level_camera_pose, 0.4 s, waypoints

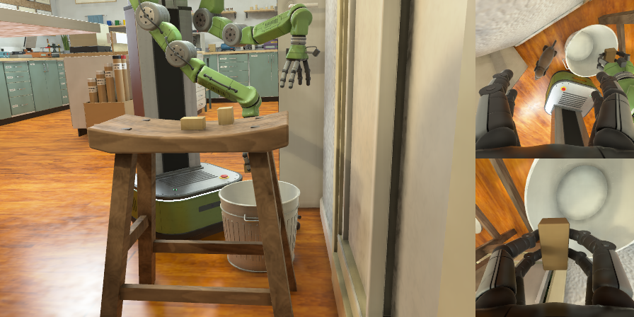R 53 393 1430, 7 96 -28, 38 23 89, 34, tips 18 -25 146, 18 25 146, -18 25 146, -18 -25 146. L 227 110 1631, -6 100 4, -59 0 -81, 126, tips 18 74 147, 18 -74 147, -18 -74 147, -18 74 147. Camera 778, -1 24 97, 100 4 0
R513598607507596472538523589034t500500500i500500500m500500500r500500500 L557528658494600504441500419126t500500500i500500500m500500500r500500500

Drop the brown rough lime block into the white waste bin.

R513623608507596472538523589019t500517494i500475491m500475491r500525491 L557553658
